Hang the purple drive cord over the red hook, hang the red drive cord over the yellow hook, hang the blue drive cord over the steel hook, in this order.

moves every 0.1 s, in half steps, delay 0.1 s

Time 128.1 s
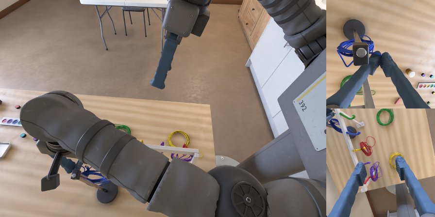C554 R499563320473596497523509597060e559520391 L432620278473595487404473507000e526564253

hold
hold
hold
hold
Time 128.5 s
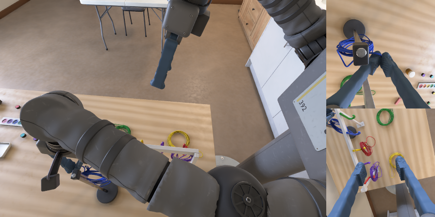C554 R499563320473596497523509597060e559520391 L432620278473595487404473507000e526564253

hold
hold
hold
hold
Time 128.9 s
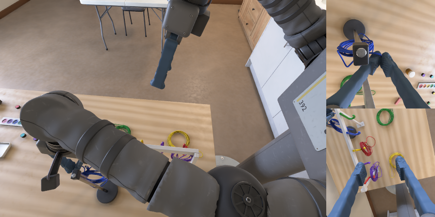C554 R499563320473596497523509597060e559520391 L432620278473595487404473507000e526564253

hold
hold
hold
hold
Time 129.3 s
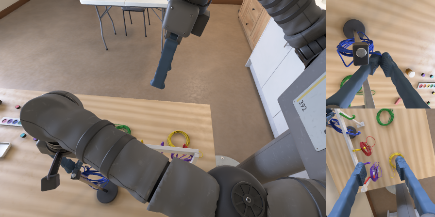C554 R499563320473596497523509597060e559520391 L432620278473595487404473507000e526564253

hold
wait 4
L498502499500498500513
L496504501
hold
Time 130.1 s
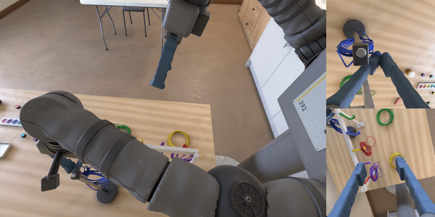C554 R499563320473596497523509597060e559520391 L432620278473595487404473506000e526564254

L497502503
L499496504502500501500
L498488506
L504472506
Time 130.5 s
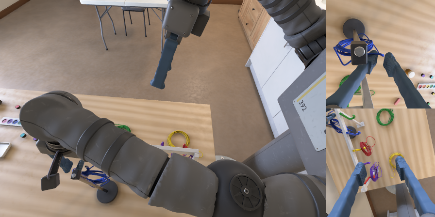C554 R499563320473596497523509597060e559520391 L431620279473595487404473506013e526565256

L511456506
L517434506
L523418506
L525406506
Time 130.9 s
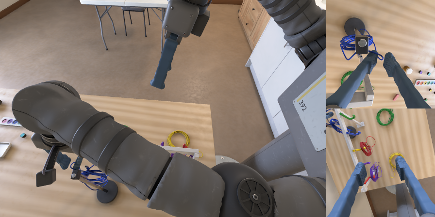C554 R499563320473596497523509597060e559520391 L433612280472595487404473506013e526561254

L530404506499502497540
L539410498494514498540
L548420488489530501540e508458425
L559442475483550501540
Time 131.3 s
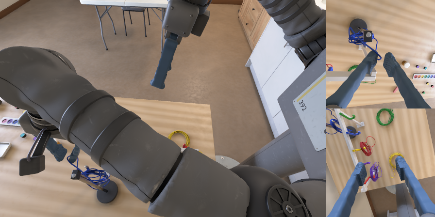C554 R499563320473596497523509597060e559520391 L438597280472595487404473510013e527552250

L566462467479566501540
L569478462475574500536
L571484458474578502500
L571488458475578500500
